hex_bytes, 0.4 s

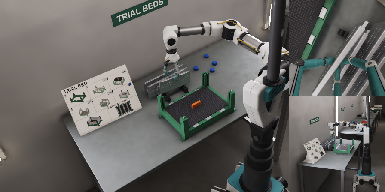R 12 1226 1528, 0 100 0, -48 0 88, 1, tips 0 -9 196, 3 4 196, -4 4 196. Base. Camera 1368, -9 66 75, 99 14 0

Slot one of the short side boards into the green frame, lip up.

6F36CA4857FA80BB58BF3800800800800800800800800800800800800
